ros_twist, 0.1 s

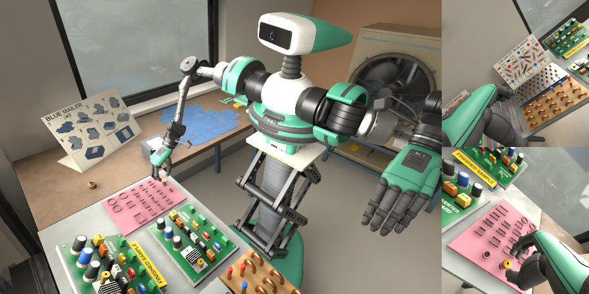R 392 -324 53, 1 0 -100, 100 1 1, 26, tips 15 26 124, 24 67 125, 7 68 126, -10 40 66, -21 39 59. L 296 420 394, 0 -1 -100, -100 0 0, 96, tips 15 12 123, 21 -106 124, 4 -106 125, -13 -107 122, -28 -104 102. Base. Camera 775 449 783, -56 -60 -57, -73 69 0

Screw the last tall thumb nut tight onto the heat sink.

right_twist: {linear: {x: 0.007, y: -0.002, z: -0.049}, angular: {x: 0.00, y: 0.00, z: 0.00}}
right_gripper: {position: 0.027}
right_thumb: {thumb_x: 0.000, thumb_y: 0.000, thumb_z: 0.000}
right_index: {index_x: 0.000, index_y: 0.000, index_z: 0.000}
right_middle: {middle_x: 0.000, middle_y: 0.000, middle_z: 0.000}
right_ring: {ring_x: 0.000, ring_y: 0.000, ring_z: 0.000}
right_little: {little_x: 0.000, little_y: 0.000, little_z: 0.000}
left_twist: {linear: {x: 0.000, y: 0.000, z: 0.000}, angular: {x: 0.00, y: 0.00, z: 0.00}}
left_gripper: {position: 0.096}
left_thumb: {thumb_x: 0.000, thumb_y: 0.000, thumb_z: 0.000}
left_index: {index_x: 0.000, index_y: 0.000, index_z: 0.000}
left_middle: {middle_x: 0.000, middle_y: 0.000, middle_z: 0.000}
left_ring: {ring_x: 0.000, ring_y: 0.000, ring_z: 0.000}
left_little: {little_x: 0.000, little_y: 0.000, little_z: 0.000}
cmd_vel: {linear: {x: 0.000, y: 0.000}, angular: {z: 0.00}}
